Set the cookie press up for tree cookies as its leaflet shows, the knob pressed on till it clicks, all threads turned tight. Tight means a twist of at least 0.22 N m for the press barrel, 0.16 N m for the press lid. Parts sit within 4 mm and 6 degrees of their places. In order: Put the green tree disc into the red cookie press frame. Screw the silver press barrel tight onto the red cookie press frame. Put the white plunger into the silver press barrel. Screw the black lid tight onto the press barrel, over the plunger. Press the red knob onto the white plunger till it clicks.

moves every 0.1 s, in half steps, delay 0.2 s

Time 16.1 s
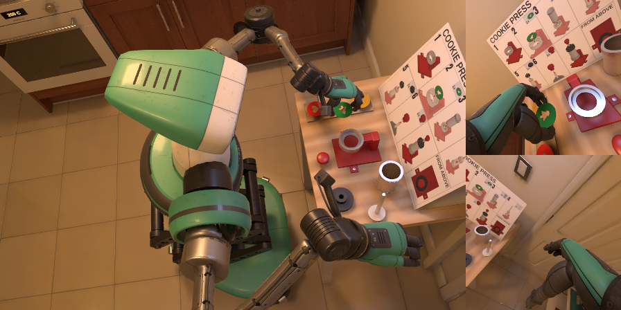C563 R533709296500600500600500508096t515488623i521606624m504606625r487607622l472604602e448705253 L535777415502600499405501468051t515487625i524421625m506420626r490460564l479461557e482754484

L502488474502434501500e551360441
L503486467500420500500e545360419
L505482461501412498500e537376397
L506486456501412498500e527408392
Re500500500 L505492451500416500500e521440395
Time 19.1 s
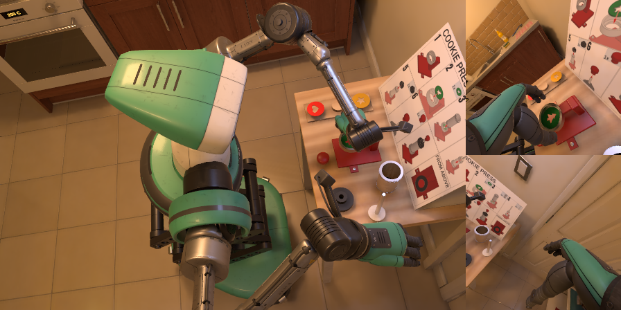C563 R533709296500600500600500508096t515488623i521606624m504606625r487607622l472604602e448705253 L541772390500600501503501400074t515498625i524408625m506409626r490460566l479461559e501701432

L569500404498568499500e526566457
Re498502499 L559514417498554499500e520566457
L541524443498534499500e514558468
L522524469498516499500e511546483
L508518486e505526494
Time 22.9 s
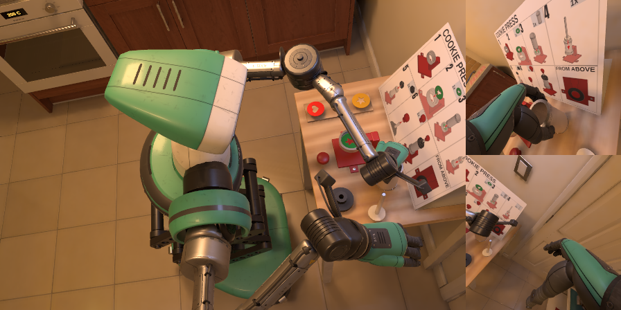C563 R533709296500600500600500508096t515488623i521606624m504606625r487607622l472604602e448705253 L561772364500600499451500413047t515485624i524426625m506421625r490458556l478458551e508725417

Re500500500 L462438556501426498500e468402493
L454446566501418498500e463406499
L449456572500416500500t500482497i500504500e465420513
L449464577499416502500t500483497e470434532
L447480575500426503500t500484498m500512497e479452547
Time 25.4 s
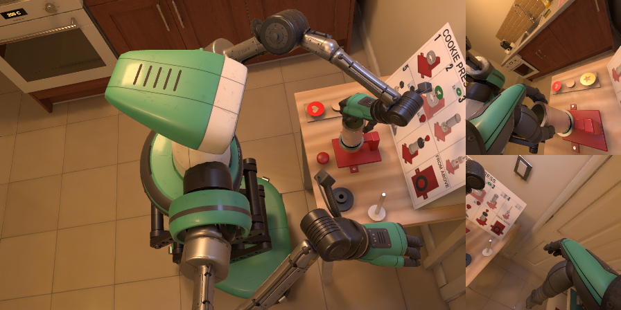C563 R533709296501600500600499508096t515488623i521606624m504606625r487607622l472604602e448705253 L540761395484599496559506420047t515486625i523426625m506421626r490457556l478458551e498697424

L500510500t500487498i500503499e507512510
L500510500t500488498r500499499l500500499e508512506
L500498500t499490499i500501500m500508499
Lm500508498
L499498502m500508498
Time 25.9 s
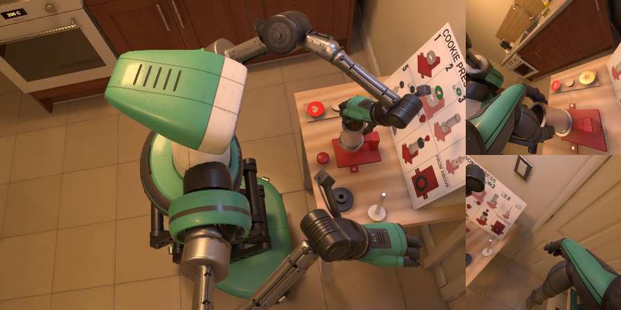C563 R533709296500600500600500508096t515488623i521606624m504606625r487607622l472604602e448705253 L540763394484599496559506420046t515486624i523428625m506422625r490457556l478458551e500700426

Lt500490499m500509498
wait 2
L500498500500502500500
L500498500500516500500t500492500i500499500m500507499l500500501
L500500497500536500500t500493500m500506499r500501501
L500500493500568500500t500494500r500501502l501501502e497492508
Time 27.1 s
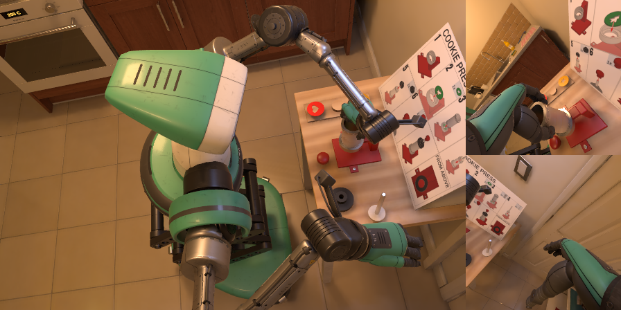C563 R533709296500600500600500508096t515488623i521606624m504606625r487607622l472604602e448705253 L541763393487599508484506401047t515486624i524427625m506422626r490458559l479459553e496693431

L492498491499610502500t500482498i499506499m500511497r500499498l500499498e473482580
L491498495499610502500t500484498i499504500m500510498r500499497e469490592
L488500499500610500500t500486498i499503500l500499498e467504606
L487500500500610500500t500489499i500502500m499508498r500499498e463520613
L488500503499610502500t500492499i500501500m499507498e460538618
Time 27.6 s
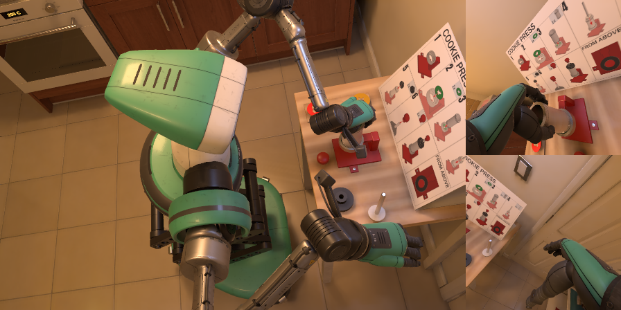C563 R533709296500600500600500508096t515488623i521606624m504606625r487607622l472604602e448705253 L539763391500599516407506465045t515485624i523428625m506422626r490458558l478459552e488690454

L488500506499608502500t500494499i500500499m500506498e458552614
L490500507499600502500t499495500i500499500r500501502l500501501e461558596
L491502508499592502500t499496500m500505499r500501503l501501502e467558576
L494502508499586502500t499493499i500501500m500506499r500501503l501501503e477556556
L498502509498582503500t500488498i500503499m500508498r500500501l501500501e490558543
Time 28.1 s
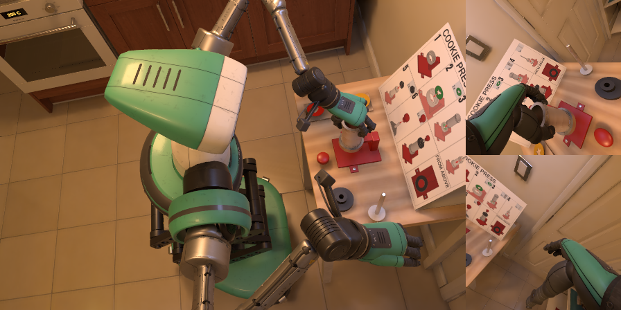C563 R533709296500600500600499508096t515488623i521606624m504606625r487607622l472604602e448705253 L536763391514599510420506559047t515486625i524427625m506422625r490458557l478459552e478702480

L500502510498580503500r499500499l500499499e510578530
L500502510498582503500t500489499r499499497e527596521
L503500512499586504500t497489499i499504500m500510498l500499498e537596501
L503502512499594504500e550580478
L506502512499602504500e556546457
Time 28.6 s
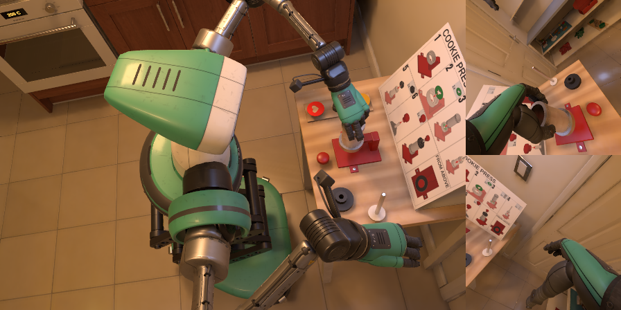C563 R533709296501600500600499508096t515488623i521606624m504606625r487607622l472604602e448705253 L535763392517599497485505599045t517485624i524427625m506421626r490457558l478459552e481723486

L509502512499608504500t497492499i499503500m499509498r500500499l500500499e567528436
L511502509499612504500t497494499i500502499m499508498e571516418
L512502507499612504500t497496499m499507498r500500501l500500501e572504404
L512502504500612503500t497497500i500501500r500501502l501501502e562490396
L512500501502606504500t497494499i500503500m500508498r500501503e548488398
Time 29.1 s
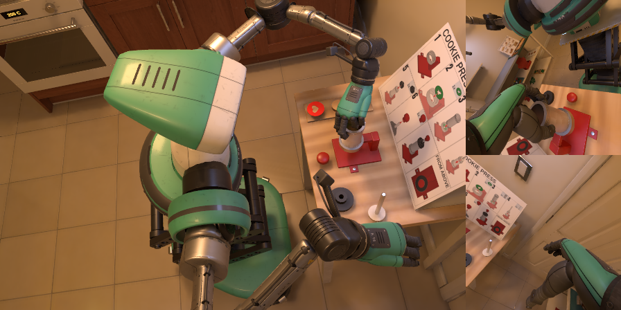C563 R533709296501600500600499508096t515488623i521606624m504606625r487607622l472604602e448705253 L536763395507599485574505567046t517485624i524426625m506421626r490457556l478458551e497730470

L510500497503590502500t497489499i499505500m500511498r500500501e535468408
L508502496503576502500t498484498i499508499m500513497e516422417
Re500500500 L508500496502568501500i499506499m500512497r500499498l500499499e498388415
L508498496502560501500t497487498i499505499m500510498e486398413
L505498496502548501500t498492499i500503500m500507499e485428425
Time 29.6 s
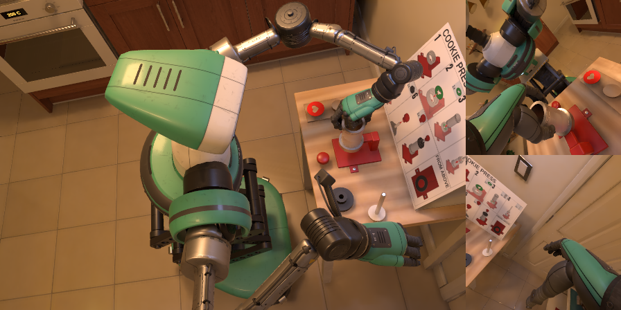C563 R533709297500600500600500508096t515488623i521606624m504606625r487607622l472604602e448705254 L538763396493599485599505488045t516484624i524427625m506422625r490458558l479459553e504715447

Lt500498500i500501500m500502500r500500501l500501500
L501498498502500501500t500501500i500499500m500499500l500501501
L497498500500478500500t500501500i500499500e504512521
L494500501500456500500t500502500i500498500m500499500e502526550
L492502501503426500500t500503500i500498500m500498500e494526574
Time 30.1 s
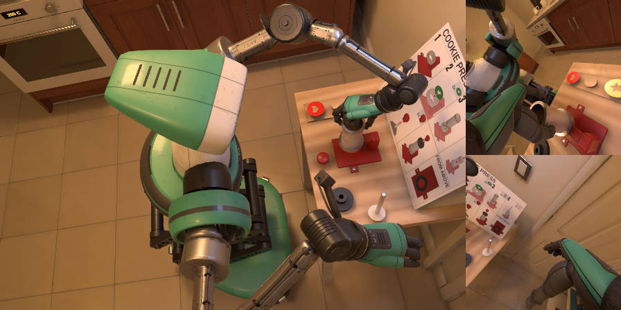C563 R533709296500600500600500508096t515488623i521606624m504606625r487607622l472604602e448705253 L539763396489599488593506464048t516486625i524426626m507420626r490458558l478459553e503707439

L490502500503400500500t500506500i499492500m499494500r500501501l501500501e484520593
L488498499503390500500t499507500i499487500m499493500r500500503l501502503e471530614
Re503502500 L487498497502388501500t499504500i499490500r500502506e462548618
L488500496502388501500i500495500m500499500l501502503e453538607
L492496494502388501500l500500502e438502594
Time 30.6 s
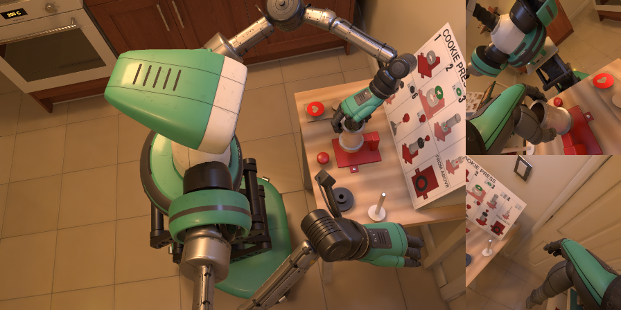C563 R533709296500600500600500508096t515488623i521606624m504606625r487607622l472604602e448705253 L537764395501599487591504542063t516492625i523416626m506413626r490458560l479461555e497716465

L492500491502388501500r500500502e434482573
L496498489502390501500m500501499r500500502l500500502e433468557
L497500490500396500500e439456536
L500498490500402500500l501500502e447442517
L502498491499408502500e455426493
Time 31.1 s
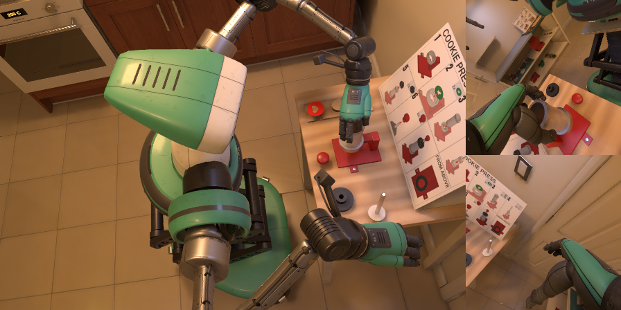C563 R533709296500600500600500508096t515488623i521606624m504606625r487607622l472604602e448705253 L536764394509599495520503598065t515493625i524413626m506413626r490460565l478461558e484713480

L503498492499416502500e460410469
L502498494499420502500e463398444
L504498495500422500500
L507498498502424501500e477420424
L507500498500424503500e500460444
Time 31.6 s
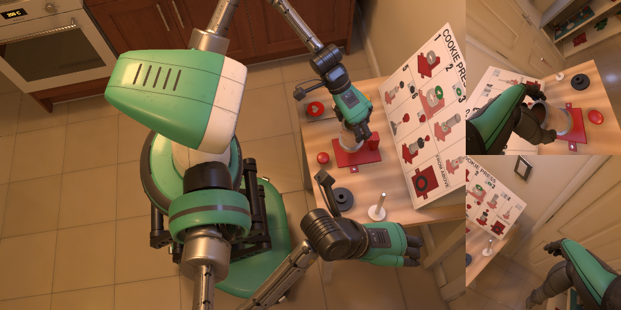C563 R533709296500600500600500508096t515488623i521606624m504606625r487607622l472604602e448705253 L536764391508600502435503576064t515493625i524413626m506414625r490460566l479461559e470686471

L510500497499412502500e526490457
L512500497497400500500e550508458
L512498497496392499500e568526454
L510498497497390500500e579538447
L506502502497388500500e567528430
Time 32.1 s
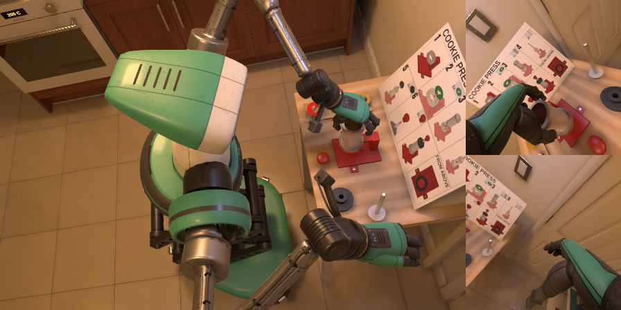C563 R533709296501600500600499508096t515488623i521606624m504606625r487607622l472604602e448705253 L538764391502600505400502504064t515493625i524413626m506414625r490460566l479461559e479684459

L506502505498388499500
L505500506498388499500e526498407
L504500508497388500500e520502415
L503500510498388499500e524516430
L500500510498390499500e526526447
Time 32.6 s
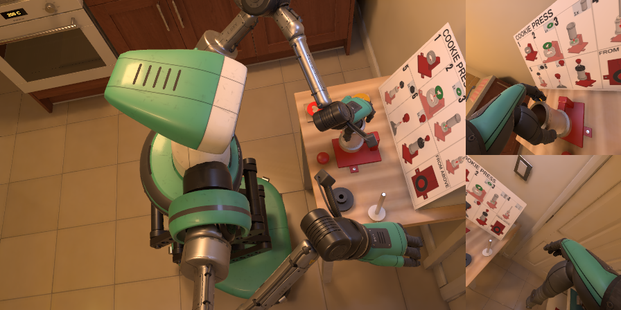C563 R533709296500600500600500508096t515488623i521606624m504606625r487607622l472604602e448705253 L540764392499600503438502422064t515493625i524413626m506414625r490460566l479461559e489687442

L498500509498390496500e525530461
L498502509500392497500t500498500i500501500m500502500e524532473
L497500508500416497500t500493500i500507500m500508500e515520481
L496500505500444500500t500490500i500510500m500505500e494494472
L498498503500470500500t500496500m500505500
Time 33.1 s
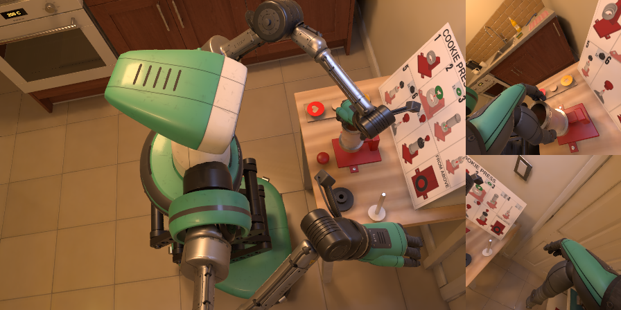C563 R533709296500600500600499508096t515488623i521606624m504606625r487607622l472604602e448705253 L540764394500600500543500410063t515492625i524414626m506415625r490460566l479461559e496694428

Lt500497500m500504500e493492487
Lt500495499r500500499
Lt501486498i500504499m500507499r500500497l500500498
L500500500500502500500t501479496i499508498m500510497l501500497
L500500500500516500500r500500497e504502511
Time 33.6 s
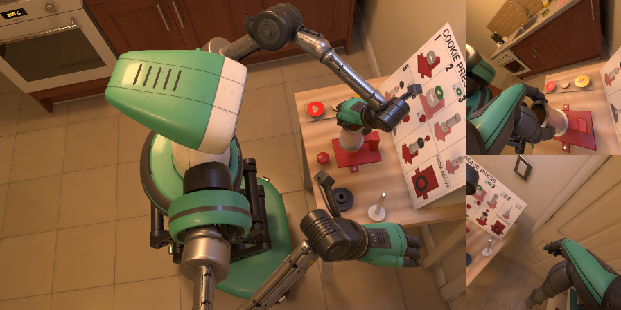C563 R533709296500600500600499508096t515488623i521606624m504606625r487607622l472604602e448705253 L540764395500600500560500420049t515486624i524423626m506420625r490460566l479461559e495692424

L501498498500534500500t501478496i499508499m500514497r500500497l501499497
L501498496498564499500t500479496r500500497
L502498494498594499500r500500497l500500498
L500498493499608502500t499480496r500500497l500500498
L498500493500610503500t499482497i500505499m500512498l500500498e489490567
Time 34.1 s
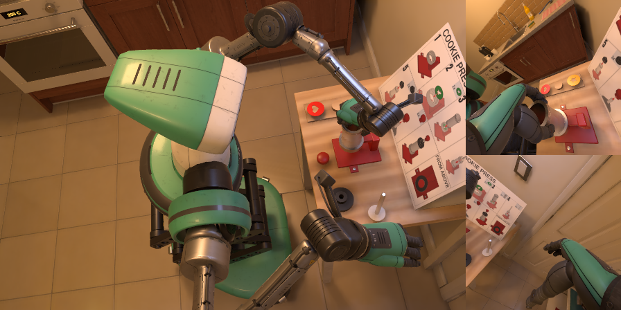C563 R533709296500600500600500508096t515488623i521606624m504606625r487607622l472604602e448705253 L540764394500600500536500407045t516483624i523427625m506420625r490460561l479460555e494691426

L495500494500610500500t498484497i500504499m500510498r500499497l500499498e499510590
L495500494498612499500t498486498i500503499
L494500495497612500500t497487498m500509498l500499499
L492500497499610502500i500502500r500499499l500499499
L491500498499610502500t497485498m500510498e465520607
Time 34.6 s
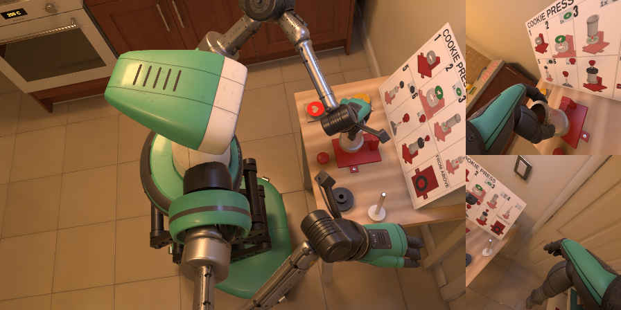C563 R533709296500600500600500508096t515488623i521606624m504606625r487607622l472604602e448705253 L540764391500600500431500428045t517484624i524427625m506421625r490459557l479460552e489690449

L490500503499612502500t498483498i499504500r499499499l500499499e461532606
L489500504499610502500t498484498r499499499e463548603
L491502505499606502500t497485498i499503500e469558592
L494502508499600502500t497488498i499503499m500509498r500499499e477560573
L495502509498594503500t496490499i500502500m500508499e484556553
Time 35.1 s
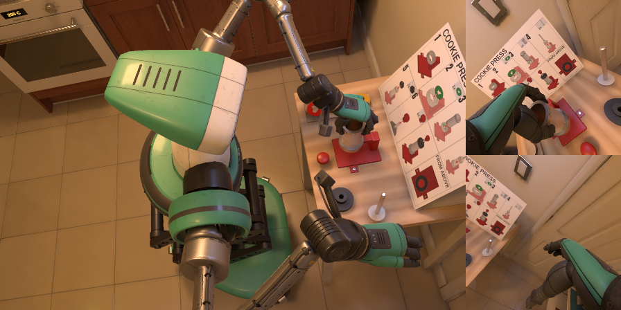C563 R533709296501600501600499508096t515488623i521606624m504606625r487607622l472604602e448705253 L537764390500600501401500513045t517484624i524427625m506421625r490458556l478458551e482696471

L497502508498590503500t496491499i500501500e499568540
L498502509498590503500t496490499i500502500e518590529
L500502510498592503500t497489498e533600510
L500504510499598504500e541580489
L501504511500606503500t496490498e547550468
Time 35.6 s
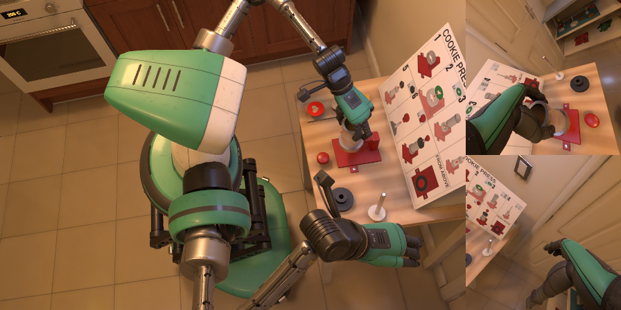C563 R533709296501600500600499508096t515488623i521606624m504606625r487607622l472604602e448705253 L536764391501600501448500585046t516485625i524426625m506420626r490457556l478458551e480714484

L503504510500612503500e559534447
L505504509499612504500e564524430
L507504508501612506500t497489498m500509498e565516416
L508502506500612503500t497487498i499503499m500510497e557498410
L508502503502612501500e550492405
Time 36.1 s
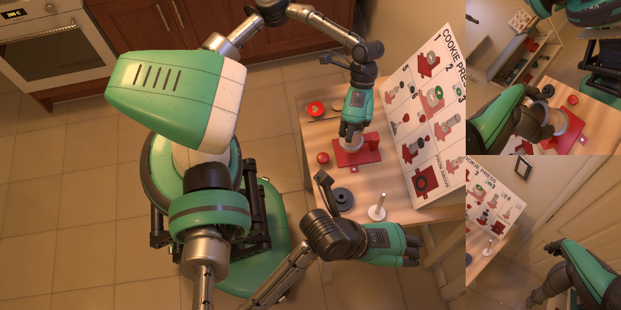C563 R533709296500600500600499508096t515488623i521606624m504606625r487607622l472604602e449705253 L535764394501600500542500591046t516484624i524426625m506420626r490457556l478458551e493728475

L509502502502612501500t498486498i499504499m500511498e542488403
L508502499502606501500t498483497i499505499m500513497e527458410
L508500496503600500500t498480496i499506499m500514497e507410412
Re500500500 L507500498503586500500e493404421
L504498498502566501500t498482497m500513497e490432441
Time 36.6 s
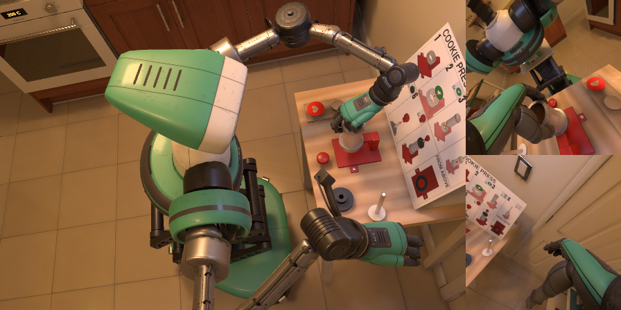C563 R533709297500600500600500508096t515488623i521606624m504606625r487607622l472604602e448705253 L538764396501600499600499502045t516484624i524427625m506420625r490457556l478458551e505718448

L502498497502540501500t499491499i500503500m500506499e491464465
Lt501500500i500499500m500500501
L498498499501490498500t500501500i500499500m500499500
L496500499500470500500t500501500i500498500m500498500
L494500501500446500500t500502500i500498500m500498500e494496524
